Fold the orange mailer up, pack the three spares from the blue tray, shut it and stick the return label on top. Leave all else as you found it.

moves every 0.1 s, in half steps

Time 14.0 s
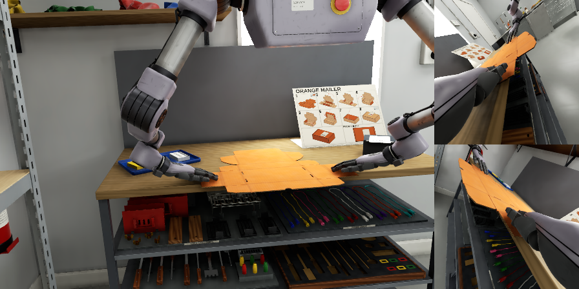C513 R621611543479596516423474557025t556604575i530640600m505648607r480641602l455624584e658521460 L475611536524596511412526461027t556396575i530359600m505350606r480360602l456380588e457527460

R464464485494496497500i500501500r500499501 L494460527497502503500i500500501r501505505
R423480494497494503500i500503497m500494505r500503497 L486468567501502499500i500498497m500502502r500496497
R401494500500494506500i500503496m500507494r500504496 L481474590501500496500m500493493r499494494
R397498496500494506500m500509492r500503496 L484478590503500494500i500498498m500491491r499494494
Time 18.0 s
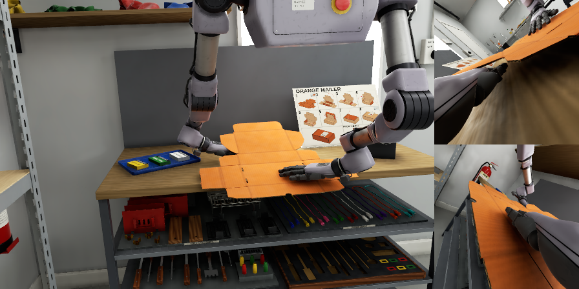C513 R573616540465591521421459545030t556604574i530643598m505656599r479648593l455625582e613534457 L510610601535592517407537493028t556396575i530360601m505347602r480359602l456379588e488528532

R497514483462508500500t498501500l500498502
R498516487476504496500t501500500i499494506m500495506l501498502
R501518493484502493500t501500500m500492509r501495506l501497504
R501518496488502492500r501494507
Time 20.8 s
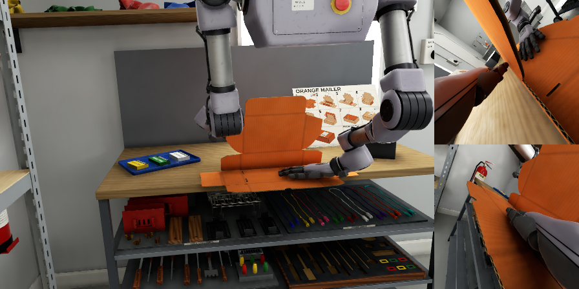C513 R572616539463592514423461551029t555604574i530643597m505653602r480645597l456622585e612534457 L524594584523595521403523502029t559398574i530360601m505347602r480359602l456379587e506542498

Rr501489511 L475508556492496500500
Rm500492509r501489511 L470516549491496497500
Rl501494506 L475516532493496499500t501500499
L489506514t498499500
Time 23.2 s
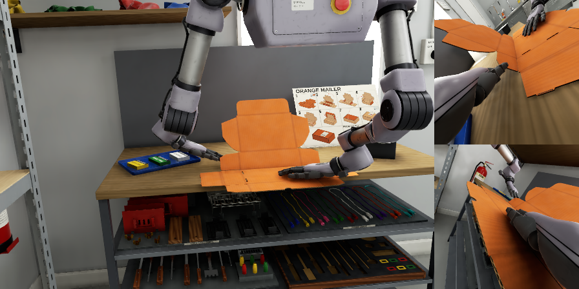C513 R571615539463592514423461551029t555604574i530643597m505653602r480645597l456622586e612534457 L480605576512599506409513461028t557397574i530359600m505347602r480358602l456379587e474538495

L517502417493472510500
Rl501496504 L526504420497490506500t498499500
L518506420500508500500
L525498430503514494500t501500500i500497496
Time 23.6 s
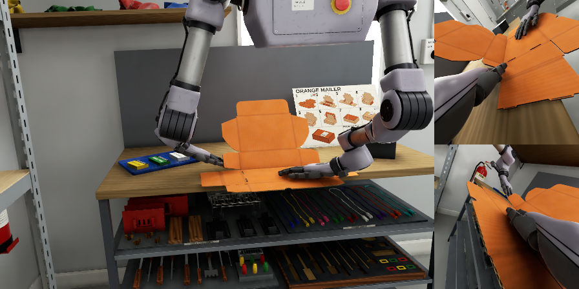C513 R571615539463592514423461551029t555604574i530643597m505653602r480645597l456622585e612534457 L485605559509599505411510457027t555396574i530359600m505347602r480358601l456379587e474538475

L543490434501512493500i500497495
L562488440501504496500t501500500l500499498
Rm500494507r502487513 L573490446503494497500i501496494
Rl501496505 L581494452503484497500i500497496m500499499l500498497
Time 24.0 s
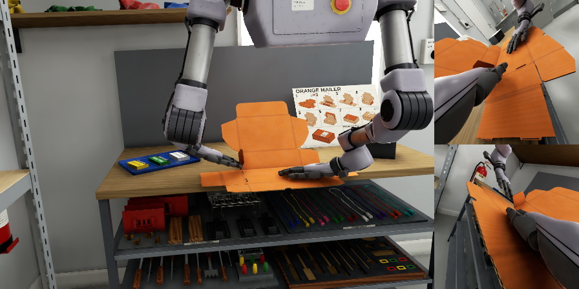C513 R572616539463592514423461551029t555604574i530643597m505654602r480645597l456622585e612534457 L498603547512599507411514456028t556396574i530359599m505348603r480358601l456380588e481537461

L581500464504478498500t501501500m500498498l499498497
Rm500495505 L577508479507470501500i500500499
L569516491510466504500t499500500r500497496
Rl501496504 L558520503516466504500r500496495
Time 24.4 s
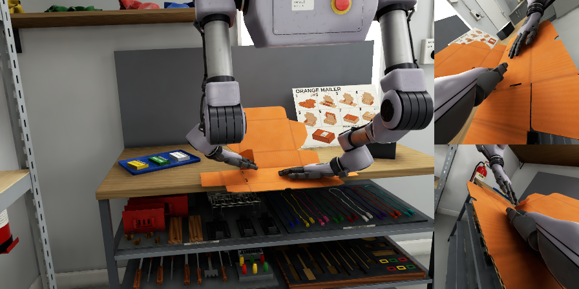C513 R572616539463592514423461551029t555604574i530643597m505654602r480645597l456622585e612534457 L514605544509598515423516438028t556397574i530361602m505346601r480359602l456380588e505536450

Rm500493506 L543520510516470504500i500499499m500501500r500496494
Rm500493507r502487513 L524514506510482504500i500499499
Rl501496505 L503502500501498501500r500496494
L473486488496516499500r500496494
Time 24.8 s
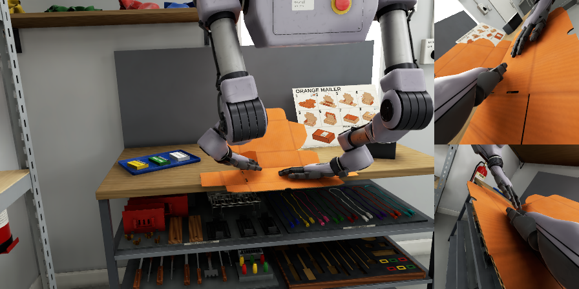C513 R572616539463592514423462551029t555604574i530643597m505654601r480646597l456623585e612534457 L517607545506598521429519432027t555396574i530361602m505347602r480357600l456380588e516534448

Rm500492508 L450472480489530497500r500497493
Rl501496504 L437468476486538498500r500497493
L440466476486536498500r500499496
Rm500492509 L438462475489532497500r500501502
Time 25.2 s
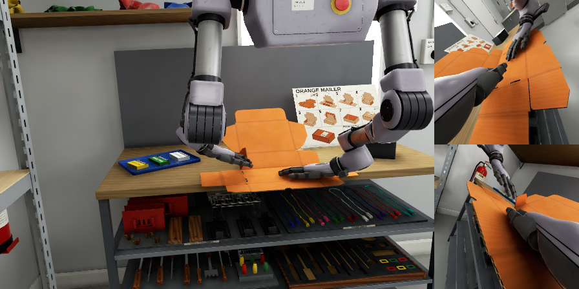C513 R572616539463592514423461551029t555604574i530643597m505653602r480645597l456622585e612534457 L505599540511599510414514451027t555396574i530361602m505347601r480354594l456380588e493535449

Rl501495505 L436456472491528497500
Rr502487512 L430446467494520497500
Rm500493508 L432442464496514499500r500500501
Rr502487512 L458462477499508499500
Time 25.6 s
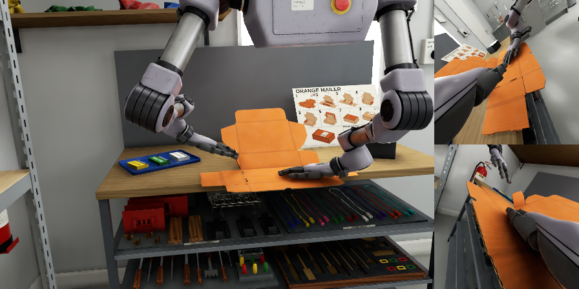C513 R571615539463592514423461551029t555604574i530643597m505653603r480645597l456622585e612534457 L491588533513599505408514463027t555396574i530361602m505347601r480355597l456379587e463525447

Rm500493507r502486512 L488488492
Rm500494506 L501500499500500500500
L501502499
Rm500493507
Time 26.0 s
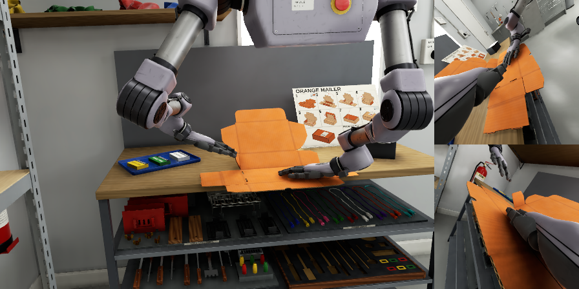C513 R572615539463592514423461551029t555604574i530643597m505653602r480644597l456622585e612534457 L491587533513599505408514464027t555396574i530361602m505347601r480355597l456379587e459522447

R505512489 L503504489501498499500
R504486490m500493507 L507518455503494494500
R504464493490496493500m500494506r502487512l501496505 L513532422504488490500
R509468508497486492500m500497503l500500501 L518538405505486486500
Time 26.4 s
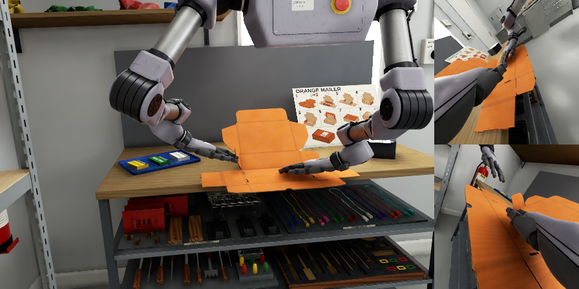C513 R572611538465593510421464549026t555604574i530643597m505647609r481633608l457618590e611533455 L493592522518598508411520459027t555396574i530361602m505347601r480355597l456379587e458517440

R512484534505476491500m500504496r501495505l499503497 L519538408507486487500
R513496551513470493500m500506494r499509492l499504496 L523538417508486488500
R513500548514468494500r499511490l499503496 L532542420505488489500
R510500548515466492500m500503497r499511490 L542546418505490489500
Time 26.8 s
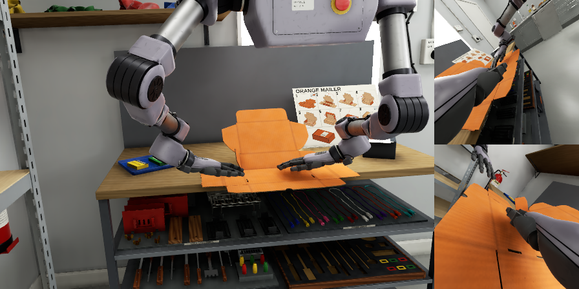C513 R575610547467594512410465527029t555604574i530643597m505652603r480640602l456622586e614537464 L499600504525596515418529452027t555396574i530361602m505347601r480355597l456379587e461509428

R508498549515466492500 L547546424505492489500
R506496552515468495500r500503497l500499501 L550546429505494491500
R503500549515468495500l500502497 L553550435505496491500
R501516540513474495500 L557554460503500494500
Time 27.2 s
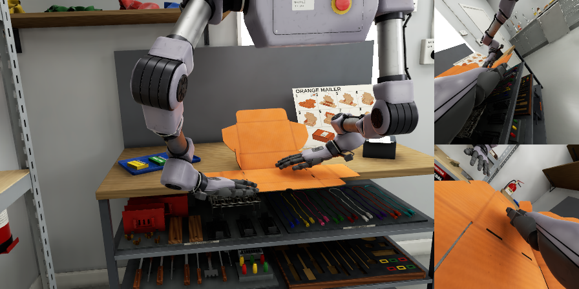C513 R576610558468594515405468501029t555604574i530643597m505653602r480644598l456619589e616541478 L510611490530593520422537449027t555396574i530361602m505347601r480355597l456379587e474510422

R498530531510480495500 L559562484501506496500
R502540516 L562568504500510497500
R502540504 L561564511499510499500
R501530499t499500500i500499502m500500499 L560546524
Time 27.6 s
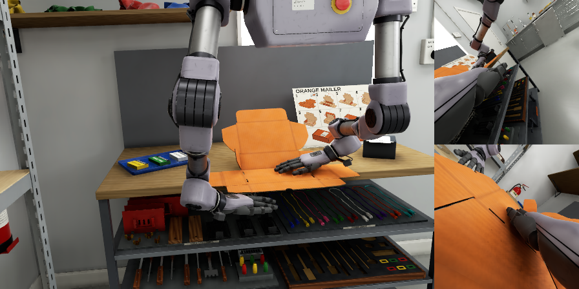C513 R575615561466593514406466494030t554605573i531645594m505655601r480645597l456620588e615542487 L524624491533592519420538454027t555396574i530361602m505347601r480355597l456379587e491521428

Rt499500501i500499502m500499501 L558532538499502501500
Rt501499501 L556524545
Rt502499501i500497504m500498503 L552512541l500499498
R503520497t500500501i499496505 L532476519l500498497
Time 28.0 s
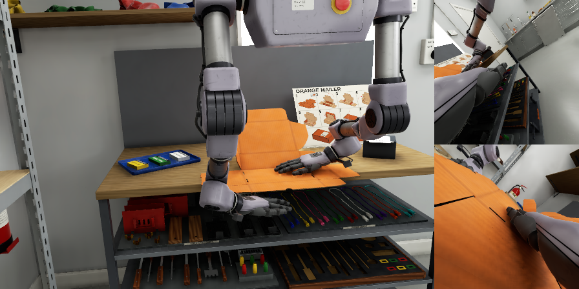C513 R575616561464593513407465495031t555605573i531646593m505655600r480645597l456620588e616543488 L535628499533593519419538454027t555396574i530361602m505347601r480355597l456379587e504527435

R504520496t499500502i499495506m500497503 L508440500l500498498
R504520493t501499502 L499426499
R504520493i499494507 L498426517l500499498
R504520493t502498502i499494507m500497503 L497432538
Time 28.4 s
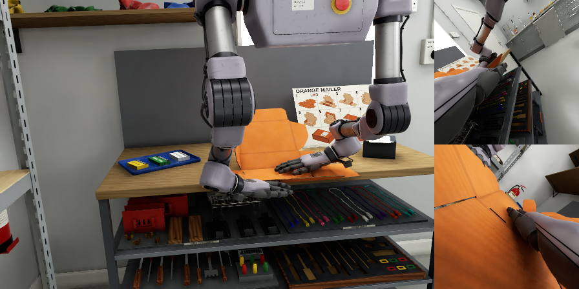C513 R575615561464592513407464495030t554605574i531645594m505654601r480645597l456620588e616543488 L535615500533593518419537454027t555396574i530361602m505347601r480355597l456379587e508522428

R504518490504500487500t502498502i499494508m500497504 L496442548l500499498
R507512490495496479500t502498502i499493508m500497504 L496460543
R508506491485492472500t504497502i499494507 L497476535
R507500493479490469500i499494507 L497484527l499494493
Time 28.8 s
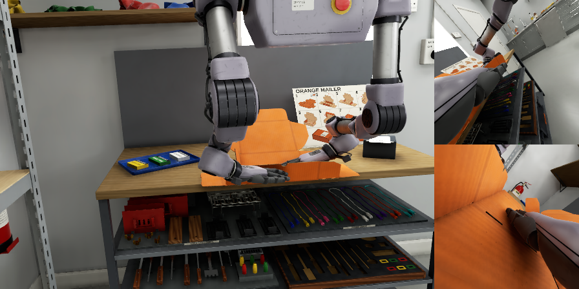C513 R576614560472596504404472495033t555603576i531646594m505656598r480646596l456620588e614543489 L534606509532593518419537454027t555396574i530361602m505347601r480355597l457383591e510522428

R507498493478490468500t503499500 L498486526l498493492
R507498493475490468500t500501499i499493508m500494508 L497488527l498492491
R505498494474490467500m500493509r500498503l500502497 L497490530l498492492
R503498494472490465500t498501499i499493508m500491510 L495492531l499494493
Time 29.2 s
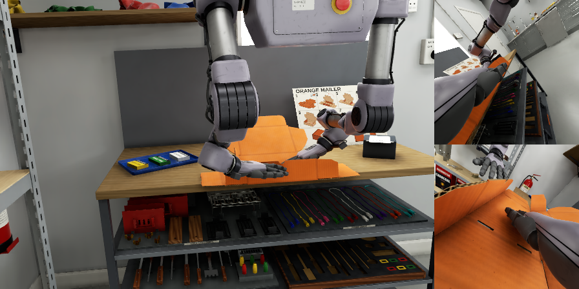C513 R578611560486598487401485493032t556603575i530643598m505657598r480648593l456622585e608543494 L534604514533593518419537455027t555396574i530361602m505347601r480355597l455377584e510523430

R501500496472490468500t501500499i499493507m500490510l500500498 L495494531
R500506494t499500499r501495507l500500498 L494500541
R498514493488496481500i499494505r501494508l500500498 L493506551499498501500l500498497
Rr501493508l500500498 L491514547496498504500l500499498
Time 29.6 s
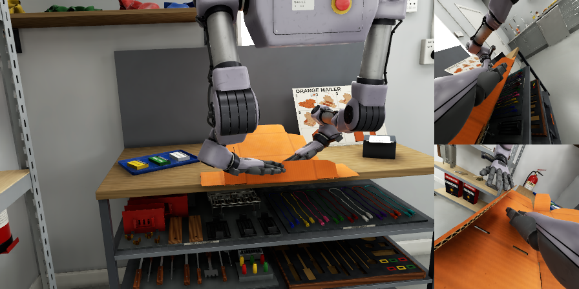C513 R578609560492597478401490491028t555604574i530638602m505655599r480648594l456623585e605543499 L534604522532593518419537454027t555396574i530361602m505347601r480355597l455375581e510527436

Rm500492509l500500498 L491516536496500504500l500500501
R501518490t499501500i500501500m500491509r501493508l500500497 L494512521497500503500l500501502
Ri500502499r501493508l500501496 L497504500
Rt500501500m500491510l500500497 L502492474499498499500l500501502
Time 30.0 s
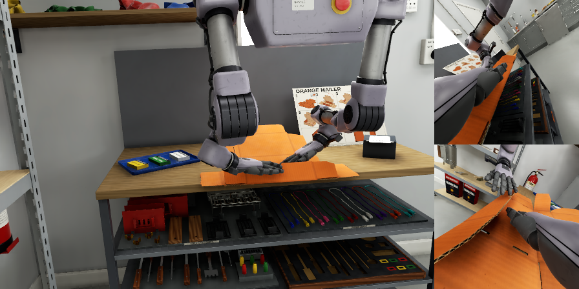C513 R578609560492597478401490491028t554604574i530639601m505655599r480648593l455623582e605543499 L533605525531593518418536455027t555396574i530361602m505347601r480354597l455375581e511530440

Rt501500500i500499500m500490511r501492509l500501497 L506484447501498496500l500501502
Ri500499500r501491510 L506490429r500501501l501502503
Ri500501499m500490511l500500499 L506502423r500501501
Ri500504496m500490511r501490511l500499503 L506522426l501505507
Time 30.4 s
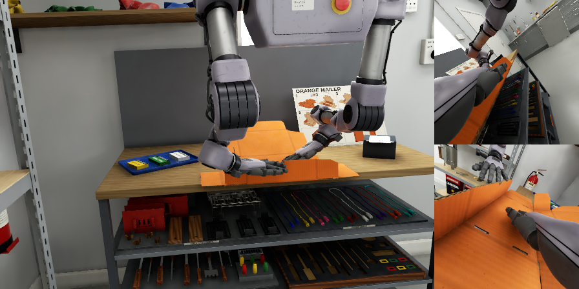C513 R578609560492597477401490491028t556604574i530640600m505655600r480648594l455624580e605543500 L534602513533592521420539455027t555396574i530361602m505347601r480356598l454371576e510523430

Rr501489511l500499504 L504534432
Rm500489512r501489512 L502530455l502508511
Rm500489512 Ll502510514
Ri500501499m500489512l500499502 Ll503511516
